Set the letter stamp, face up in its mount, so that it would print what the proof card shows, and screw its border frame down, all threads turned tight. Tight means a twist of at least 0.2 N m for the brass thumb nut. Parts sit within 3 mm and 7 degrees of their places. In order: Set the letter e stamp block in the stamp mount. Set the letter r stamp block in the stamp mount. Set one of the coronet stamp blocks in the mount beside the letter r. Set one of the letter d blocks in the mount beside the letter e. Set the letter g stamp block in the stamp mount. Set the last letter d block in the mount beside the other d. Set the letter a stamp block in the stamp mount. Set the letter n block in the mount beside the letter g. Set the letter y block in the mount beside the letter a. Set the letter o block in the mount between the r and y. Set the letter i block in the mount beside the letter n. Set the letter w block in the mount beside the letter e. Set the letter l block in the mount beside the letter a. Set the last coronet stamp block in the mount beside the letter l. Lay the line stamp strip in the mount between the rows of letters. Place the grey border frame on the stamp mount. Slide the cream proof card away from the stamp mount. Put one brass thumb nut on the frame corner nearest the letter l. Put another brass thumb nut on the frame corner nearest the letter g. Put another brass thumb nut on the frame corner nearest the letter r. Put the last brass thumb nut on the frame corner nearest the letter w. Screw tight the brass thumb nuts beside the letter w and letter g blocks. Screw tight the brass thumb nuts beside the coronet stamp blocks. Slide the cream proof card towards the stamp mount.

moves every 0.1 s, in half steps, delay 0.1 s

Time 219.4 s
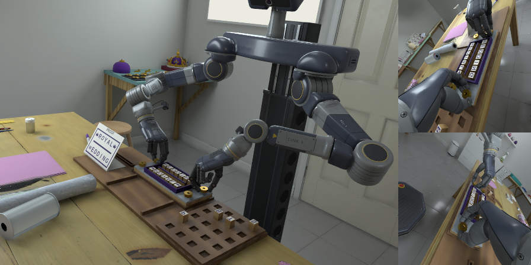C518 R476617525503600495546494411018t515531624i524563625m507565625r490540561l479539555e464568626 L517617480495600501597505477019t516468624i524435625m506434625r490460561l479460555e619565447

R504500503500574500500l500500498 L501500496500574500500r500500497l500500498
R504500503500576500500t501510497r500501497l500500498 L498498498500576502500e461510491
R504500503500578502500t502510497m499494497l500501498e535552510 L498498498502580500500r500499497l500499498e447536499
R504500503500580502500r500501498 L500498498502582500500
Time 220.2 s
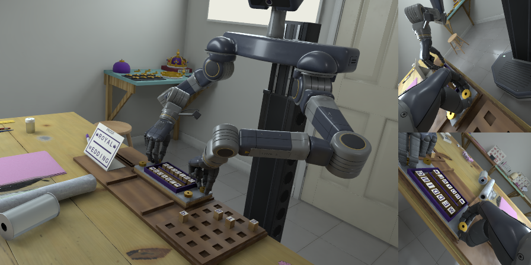C518 R476617525497600495436494423018t515531624i524564625m506565625r490542557l478540552e480594619 L517617479499600506515506401019t516469624i523435626m506435625r491459557l479459552e591565443

R502498502t499499500i500502500m500502500 Lt500501500i500498500m500498500
R503500505502484500500t500498500i500503500m500504500 L502498502500482500500t500502500i500497500m500497500
R501500504504438501500i500504500 L504498503500436500500t500503500i500497500
R501500504502412500500m500501500e460414589 L504500503500412500500m500498500e595518504
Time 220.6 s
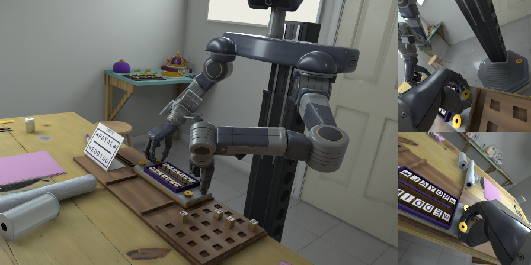C518 R476617525496600495427494432023t514528624i524566625m506568625r490541557l478540552e479594619 L517617479500600506503506400023t516471624i524433625m506432625r491459557l479459552e592565443

R501502504502402500500t500498500r500500502l500500502 L504500501500404500500m500501500r500500501l500500501
R499502504500408500500r500498503l501498503 L502500500500410500500t500501500m500501500r500500502e591508514
R498500502498416498500t500498500r500500505l500499505 L502500502500418502500m500501500
R496500501500420498500e457418505 L502500502500422500500
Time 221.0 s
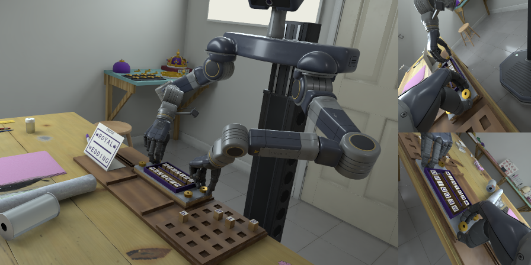C518 R476617526499600495485495401026t515527624i524568626m506569625r490540560l479539554e468571632 L517617479496600504565506424026t516473624i524431626m506432625r491459558l478459553e612567445

R496500501500424500500t500498500r500501503l500500502 L502500502500424500500
R496500499498424500500 L504498503500424500500
R498498500498424498500 L503498505500424500500
R500496500498422498500 L501498504500422500500
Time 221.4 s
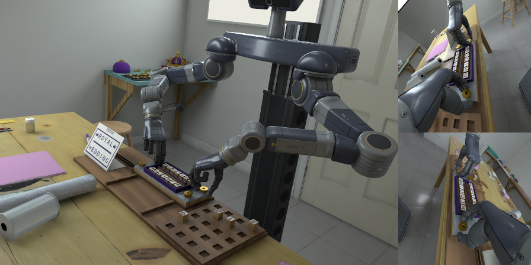C518 R475618526502600495542495409028t515525624i524568626m506568625r490540563l478539557e462564626 L517617479495600501596505472026t516473624i524431626m506432625r491459559l478459553e619567448

R502498498498418500500l500500501 L502498502500420502500
R502500498500410500500t500501500e464494415 L500498502500410502500
R500502498500398500500m501501501 L498500502498396500500
R498502498500398500500t500504500i500494500m501497501r500500503l501500502e467480387 L500500502498396500500t500495500i500506500r499501507l500502507
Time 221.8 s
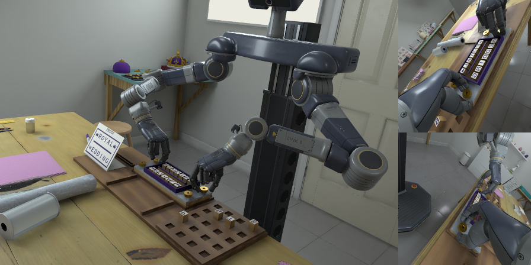C518 R475617525505600497588494453027t515525624i524568626m506567625r490540564l478539558e455564609 L517617480494600498593506535027t516474624i524431626m506432625r491459559l478459553e612588458

R500500498502412500500m500496501 L502500502500410500500
R502500500502450502500t500504500m500495500 L504502501498450498500t499495500i500506500
R502500502500510502500t500499500m500499499e500498510 L504502501499510496500t500497499i500501499m500502500
R501500504500564502500t500504499i499497499m500498499r500500499l500500499 L504502499498562498500t500493498i499502499m500504499r500500498l501499498
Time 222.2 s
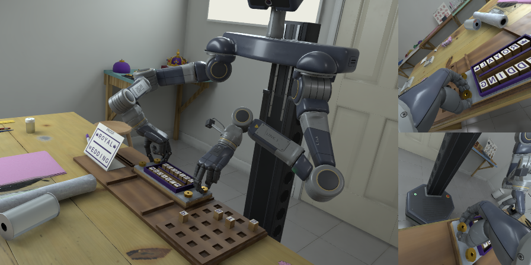C518 R475617525506600500600494500021t515528624i524564626m506564626r490540566l479539560e452561598 L517617480495600496566507575022t515471625i524436626m506433625r490460565l478461560e601596464

R503500505502596500500t501508498i499495498m500496498r500500497l500500498e525520602 L504502499498594498500t501490496i499504498m500505498r500500497e598420448
R502500502500606500500t501511497i499494498m500493498l501500497 L506502499498604498500t500490497l501499497
R500500500498596500500r500500497e534506595 L505502497500598498500t499490497i499507498m500505498r500500497l501499497
R500500500498588500500t502509498r500500497l501501497 L505500497502588500500t498492498r500500497
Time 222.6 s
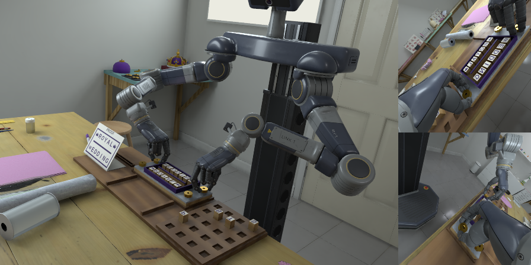C518 R476617525505600496577494437018t514530624i524562625m507565626r490540564l479539557e459565619 L517617480495600498598506517019t517468623i524435625m506434625r490460563l479460557e618577452

R500500502500582502500t502507499i499496499m499494498 L503500496502582500500m500506498l500500498
R502500502500578502500t501508498i499495499m499493497r500500497l500500498 L501500494502576500500r500499497l500500498e487428467
R501500504500574500500r500500497l500500498e530516538 L501498494502574500500
R501500504500574500500l500500498e538550525 L501498496500576500500r500499497l500499498e465508492
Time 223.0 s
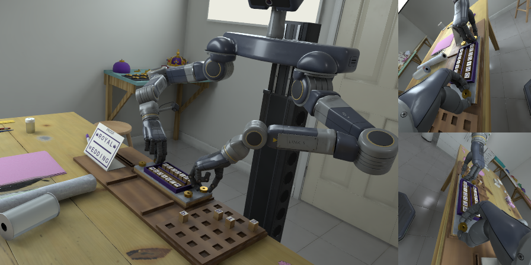C518 R476617525502600494528494404018t515530624i524563625m506565626r491540560l479539555e465565631 L517617480495600502591505459019t516468624i524435625m506434625r490459559l479460554e616561445

R502500502500578500500r499501497l500501498 L499498496500580500500e451542500
R502500502502580502500 L498498498502582500500
R502500502502588502500 L500500498502588500500r500499498l500499498
R500498502500598502500t503507498m499491497r500501499l500501499 L500500498500598500500e397488486
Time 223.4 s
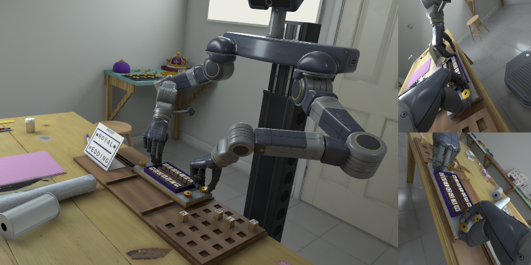C518 R476617525499600494470494405018t514531624i524562626m506566626r490541558l479540552e473582629 L517617479497600505552506415019t516468624i524435625m506434625r490459557l478459552e603567444

R500498502500598502500t502504499i499497499m500495498 L498498500500598500500t499496499i500504499m500503499r500499500l500500499
R498498502500586502500t500501500i499500500m500499500r500500501l500500501 L498498502500584500500t500499500i500501500m500501500r500501501l500501501e401476497
R500498502502562500500t499499500i500502500m500502500r500499501l500499501 L500498502500560500500t500501500i500498500m500499500
R501498504502530500500t499498500i500503500m500503500 L502498502500530498500t500502500i500497500m500497500
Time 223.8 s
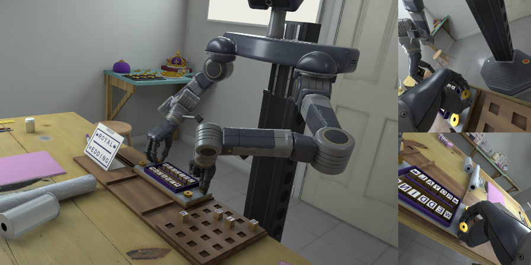C518 R476617525495600496418494443020t514529624i524563626m507566626r490541558l478541552e481599611 L517617479500600506489506401020t516469624i524435625m506433625r490458557l478459551e584562443

Rt500498500i500503500m500504500 Li500497500
R502500502t500498500m500502500 L500498502m500499500
R502500500500500500500t500499500 Lm500501500
Lm500502500
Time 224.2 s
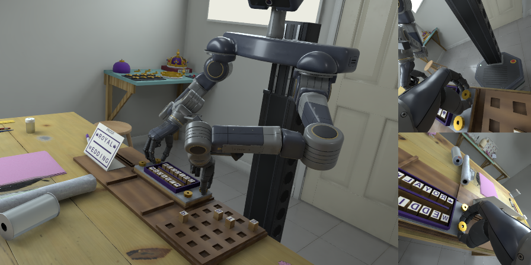C518 R476617525495600497414494450026t514527624i524567626m506570626r490541558l478540553e481599609 L517617479501600506481506402024t516471624i524432625m506431625r490459557l478459552e582562443

R502500500500488500500 L502500502500486500500
R502500500500464502500t501499500i500502499r500500503l500500502 L502500502498456502500
R500498502500436502500m500499500r500500504l500500503 L502498502498424502500e582516498
R500498502500412500500t501498501i500501500 L504498501500402500500
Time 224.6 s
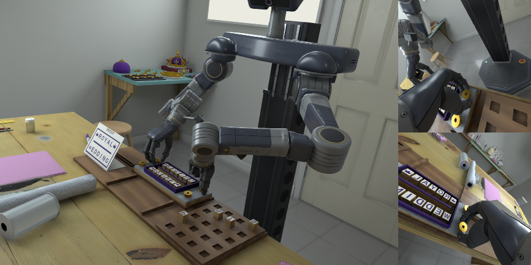C518 R476617525496600496436494423027t515527624i524568625m506569626r490540561l478540555e478594618 L517617479499600505522505403024t516471624i524432625m506433625r490459557l478459552e592564442

R501500504500404498500r500500502 L504500501502394500500e611516513
R501500504500408498500r500500502l500500502 L504500503500398502500
R498500502500414500500r500500502 L502502500500404500500e579492514
R496500501498420500500r500500502e456408509 L502502502500412500500e558496514
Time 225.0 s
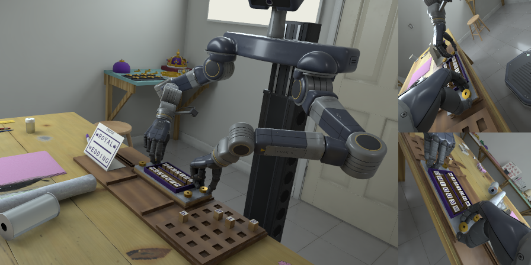C518 R477617525499600495491495401027t516526625i524568626m506569626r490540563l478540557e468571631 L517617479496600503578505437024t516471624i524432625m506432625r490459557l478459552e614566445

R494500501498426498500t499499500r500500502l501500502 L501500504500418500500e544530526
R494500499498428498500r500500502e475474478 L501498504500420500500m500502499e527556533
R496500499498424500500 L502498502500416500500
R502498498498420500500l500499501 L501498504500412500500m500501500
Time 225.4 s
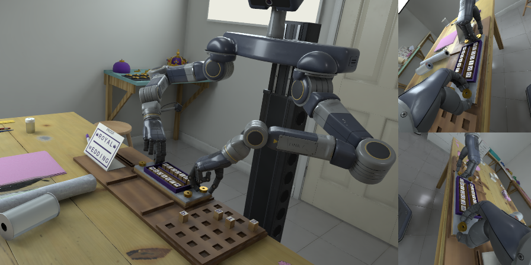C518 R475617525502600496551495414027t515525625i524568626m506567625r490540566l479540559e462563627 L517617479494600500600506502026t513473624i524432625m506433624r490459557l478459552e620575452

R502498498498414500500 L499498504500414502500t503498499
R502500498500406498500m500502500e463496410 L500500502498418500500
R502500498502406500500t500506500i500494500m500495500 L502500500498436500500t500497501i500505500m500504501r500501509l501502508
R500500498502420500500m500495500 L502502500498466498500t499498501
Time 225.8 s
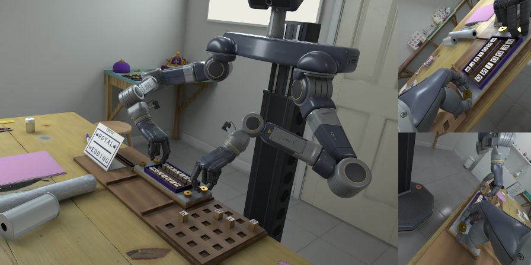C518 R475617525506600497591494458025t515526625i524567626m506567625r490540566l478539559e455563610 L517617480493600497587507549023t516472624i524433625m506434625r490460559l478460553e611592461

R502500500500452500500e485490445 L504502501498500498500t499503501i500505500m500504500
R502500500500500502500t500504499i499499499m500500499 L504502501498526498500t500498499i500500499m500501499
R502500502502540502500t501508498i499498499m500499499r500500498l501500498 L504502501500548498500t501492498i499502499m500502498r500499498l501499498
R501500504500564500500t501512496i499496498m500497498r500500497e519510564 L504502501500566498500t501488497i499504499m500504498r500500497
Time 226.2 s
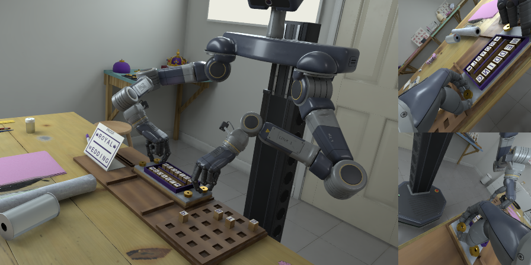C518 R475617525505600498593494464021t514528625i524564625m506564625r490540565l478539559e454563608 L517617479494600498593506536021t515471624i524434625m506436625r490460566l479461559e614588459

R504500503500576500500l501501497 L504500501500576500500t500491497
R504500503500578500500t502512497i499494498m500495498r500500497e528502574 L504500501500580500500t499491497i499507498m500506498r500500497l501500497
R504500501500578500500t504511497r500500497l501500498 L502500500502580500500t498492498i499508498r500500497
R504498501500578500500t506511497i499495499l500500498 L502500500502578500500e486434465
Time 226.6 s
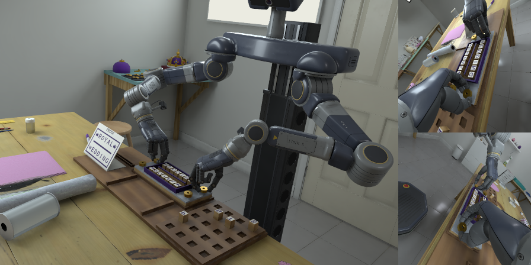C518 R475617525503600495559494419018t511530624i524563625m506564625r490540562l479540556e460564623 L517617479495600500598505479018t517468623i524434625m506436625r490460562l479460556e619569449

R504498503500578500500t507511497r500500497l500500498 L502498498502576500500t497493498r500500497l500500498
R506500503500574500500 L502498500502576500500
R508498503500568500500t505507499i499496499m500497499 L502498500502572500500t498495499i499505499m500504499
R508498501500558500500t501501500i500499500m500499500r500500501l500500501 L502498500502562500500t500499500i500501500m500501500r500500501l500500501
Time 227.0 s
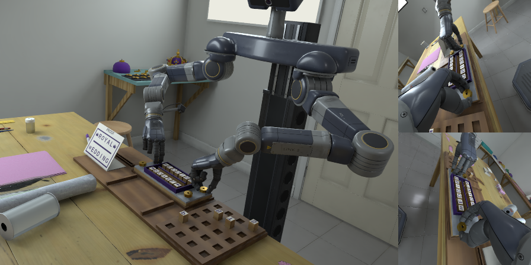C518 R476617525501600494502494400019t512530624i524563625m506564625r490540559l479540554e464562631 L517617479496600504569506427019t517469624i524434626m505437625r490460559l479460554e612565445

R504498501500546502500t500499500i500501500m500501500 L502498502500546500500t500501500i500499500m500498500
R502498500500526502500t499498500i500503500m500501500 L503498505500526500500t500502500i500498500m500497500
Rt500498500i500504500m500502500 Lt500502500m500497500r500500501
Lm500498500
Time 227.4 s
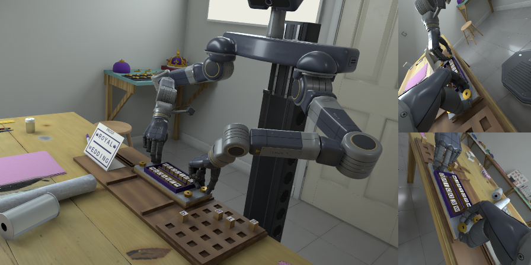C518 R476617525499600494486494401023t510527624i524566625m506566625r490540560l479540555e467568632 L517617479496600505556506417023t517471624i524432626m505434625r490460561l479460555e607566444

Ri500501500m500501499 Lt500501500
Rt501499500r500500501 Lm500499500
R500500502t502499500i500501500m500501500r500500502l500500502
R500500502t503499500r500501503 L502500500
Rt503499500m500501501r500501503l500500503
Rr500500502
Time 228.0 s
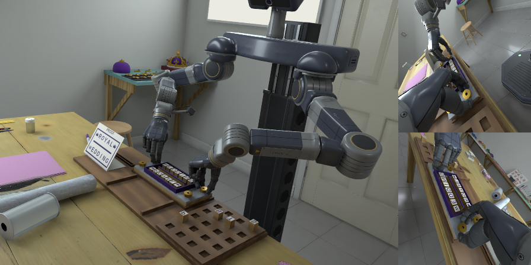C518 R476617525499600494486494401027t513526624i524568625m507568625r490541563l478540557e467568631 L517617479497600505556506417025t517472624i524432626m505433625r490460561l479460555e607566444

Rr499500502
Rl500500501
Rr500500502
R502500502500486500500 L502500500500486500500
R502500502500466500500l501499501 L502500502500466500500e528496505
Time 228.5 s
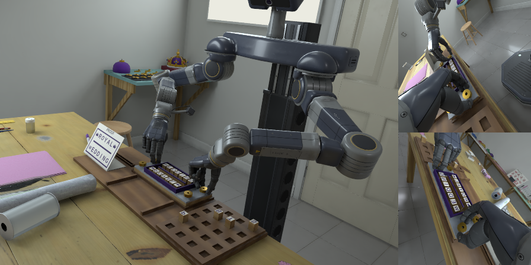C518 R476617525499600494490494401027t514526624i524568625m507568625r490541566l478540559e466566632 L517617479496600505559506420025t517472624i524432626m505433625r490460561l479460555e608566444

R502498502500456500500 L502500502500456500500m501499500
R500498502500456500500t501500501i500499500m500498500 L502500502500456500500t498500500i500504499m501500500r500500504l500501504
R500500500498468500500t501509501i500490500m500495500 L502500502500468500500t498496500i500507499m501504500r500500505l500501505
Rm500495500 Ll500500504
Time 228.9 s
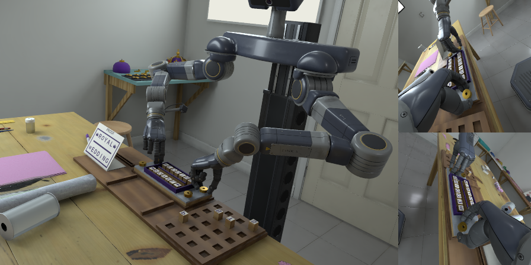C518 R476617525501600494520494402024t515527625i524566625m507566626r490540566l479539560e462557630 L517617479495600504580506441023t515472624i524435625m506433625r491460564l479461558e614566446

Rt500506500i499495500m500499500 Li499500500m500505500
Rt500507498m500497499r500500499 Lt500496499i499502499m500502499
Rt501514495i498494497m499493497r500500497l500500498 Lt501489497i499506498m499505498r500499498l500500498
Rt502521492i498490496m499490496 Lt502485495i499509498m499507497r500500497l501500497
Rt503522492r500500497l501500497 Lt501488496i499508498m500506497
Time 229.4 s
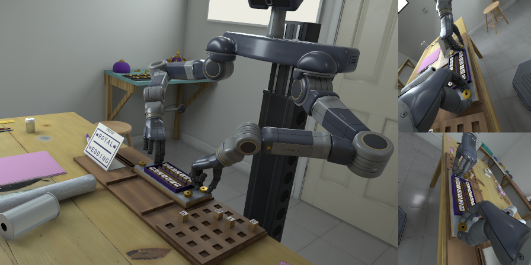C518 R476617525501600494521494402019t514529625i524563625m506564625r490540564l479539558e462558630 L517617479495600504581506441018t515469624i524436625m506435625r491460564l479461558e615566446

Rt503523492i498489497m500490496r500500497l501501497 Lt501488497i499508498m500507498r500500497l501499497
Lr500500497
Rr500500497l500500498 Lt501487497i499509498l500500498
R502498500500508500500r500500497l500500498 L502500500500506502500t501486496r499500497l500500498
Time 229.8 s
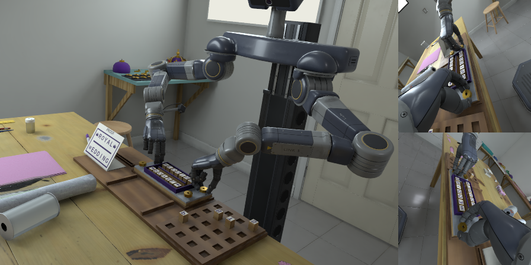C518 R476617525501600494521494402019t514530625i524563626m506564625r490540561l479540555e462558630 L517617479495600504581506441018t515469624i524436625m506436625r491460561l479460555e615566446

R502498500500518500500 L502500500500518502500m500507497l500500498e489498496
R502498500498524500500r500501497l500501498 L502500500500524500500t501485495i498509497r500499497l500499498
R502498500498524500500 L502500500500526500500t500484495i498510497l500499498
R502498502500526500500 L502500500500526500500t499482493i498511496m500508496r500499498l500499498
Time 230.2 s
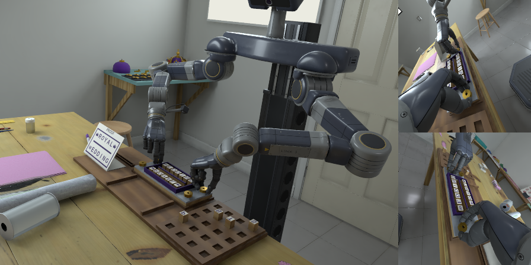C518 R476617525501600494506494400019t511530624i524562626m506564625r491541558l479540553e463559631 L517617479495600504571507430018t517469624i524436626m506436625r490459558l479459553e612566445

R502498502500526500500t509522493r499501499l500501498 L502500500500524500500t498482494r499499499
R502498500500526500500 L502498500500524500500l500499499
R502498500500526500500t512522493r499501499 L502498500498526500500m500509497r500499499
R502498502500526500500 L500500500498526500500
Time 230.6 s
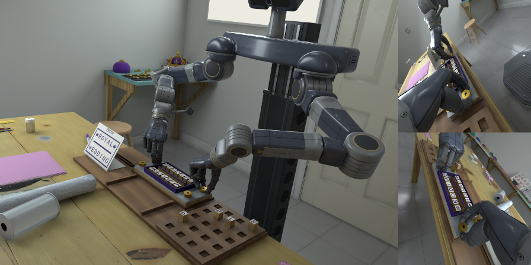C518 R476618525499600494487494401018t507530624i524562625m506565625r490542557l478541551e466566632 L517617479496600505556506418017t518468624i524437625m506435625r490458557l478458551e607566444

R502498502500526500500t516523493m499489496r500501499l500501500 L500500502500524500500e473492493
R502498502500520500500 L502500502500518500500t495483494r500499499
Rt519522493i497489496
hold
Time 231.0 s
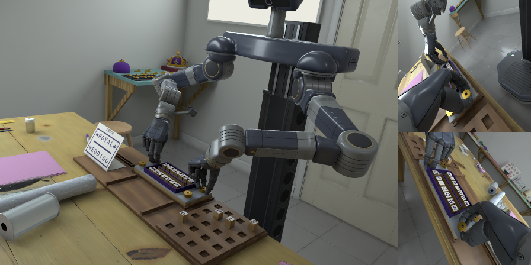C518 R475618525498600494474494404017t508531624i524564626m505562625r490543556l478542551e468571631 L517617479497600505546506411017t519469624i524437625m506437625r490457556l478458551e604565443

Ri497485495m500494498
Lt494482494m500507497
R508498499498506500500 L504500503500508500500
R508498499498516500500 L504500503500518500500
R510498500498522498500t508521493i498488496m500493497 L502500502500522500500
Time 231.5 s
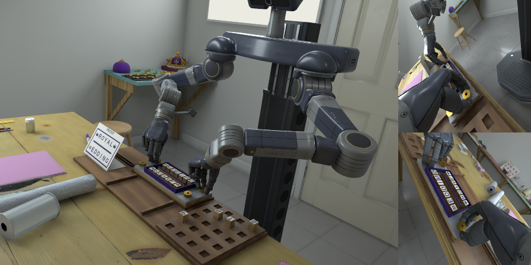C518 R475618525497600494471494404017t509531624i524565626m506561625r490543556l478542551e469573631 L517617479497600505542506410017t516469624i524437625m505437625r490457556l478458551e602565443

R510498500498524498500 L502500502500524498500
R510498500498524498500 L504500503500524500500
R508498501500524500500t509517495i498488496e503526480 L504498503500524500500t496482494m501505498
R508498499500522500500 L504498503500526500500
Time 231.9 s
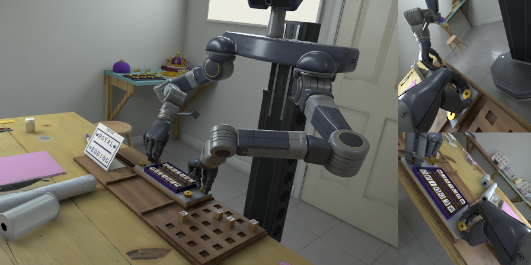C518 R475618525497600494454493411013t507534623i524564626m505560624r490543556l478542551e471580628 L517617479498600506527507404017t517469624i524436625m505438624r490457556l478458551e597565443

R508498499500522500500 L502500502498526500500
R508496499500516500500 L502500502500518500500
Lt494482493i499509497m501507497
R510498500
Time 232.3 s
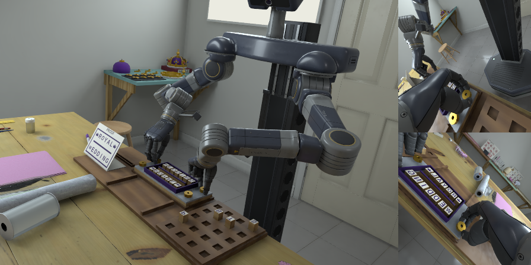C518 R475618526496600495442493419011t507535623i525564626m506559624r490543556l478542551e472584625 L517617479499600506513506401017t516469624i524438625m506436625r490457556l478458551e593565443

hold
Rt509513496 Lt495483494i498507498
Rt504506499i499495499m500498499 Lt498492498i499503499m500503499
Rt500499500i500501500m500501500 Lt501500500i500499500m499500500
Rt500498500i500502500m500502500 Lt500502500i500498500m500498500
R508498499500498498500t501497500i500503500m500503500 L500498500t500503500i500497500m500497500
Rt501496500i500503500m500503500 Lt499502500
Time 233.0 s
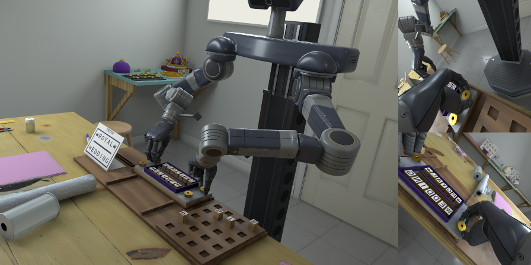C518 R476617526496600495442493419015t506534623i525567626m505562624r490543556l478542551e472584625 L517617479499600506512506401021t517472624i524436625m506435625r490457556l478458551e593565443

Rt504493501i499504500m500505500r500498502l500499501 Lm500497500
Rt507493501i499501499m501506500r500497504l501498505
Rt507495501m501506500r500498506l500499503
Rm501502501l501498505
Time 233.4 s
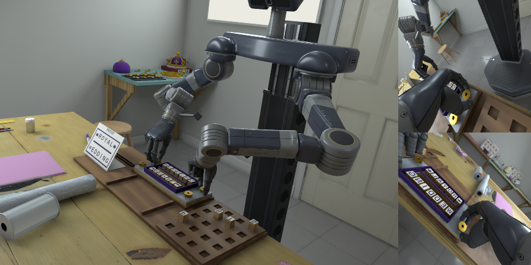C518 R476617525497600495443494418027t511527624i524569625m506568625r490540559l478540554e472584625 L517617479499600507512507401025t516473624i524434625m506432625r490457556l478458551e593565443

Rr500500502l500500503
Rt501500500m500498500r500500502
Rm500499500r500500502l500500502
Rr500500502
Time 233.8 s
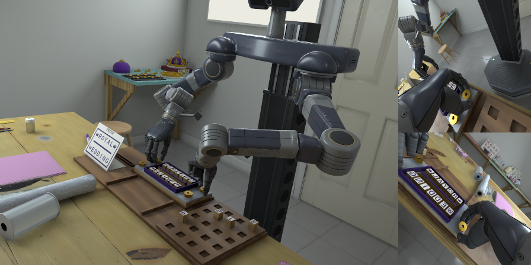C518 R476617525497600495443494418028t514525624i524569625m506569625r490540564l478540558e472584625 L517617479499600506512507401025t516473624i524434625m506432625r490457556l478458551e593565443

Rr500500502
Rr500500502l501500501
R502500500500476500500t501500500 L502500502498478500500m500499501e523496498
R504500501500444500500 L504500501498446500500
R502498502500428500500l500499501 L504500501500428500500e578508507
